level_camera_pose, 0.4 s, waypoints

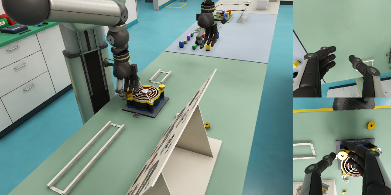R -116 492 806, 1 100 3, 43 -3 90, 32, tips 0 -26 145, 23 22 146, 0 24 147, -23 22 146. L 246 411 1072, -1 100 -1, -72 -1 -70, 35, tips 0 27 145, 23 -25 147, 0 -25 146, -23 -25 146. Base. Camera 573, -4 54 84, 100 8 0
R471623451501600503543497590032t500500500i500500500m500500500r500500500 L562603518499600499428499430035t500500500i500500500m500500500r500500500 B500500500

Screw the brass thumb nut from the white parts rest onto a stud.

R471623451498600504454496589031i500501500r500501500 Li500500499
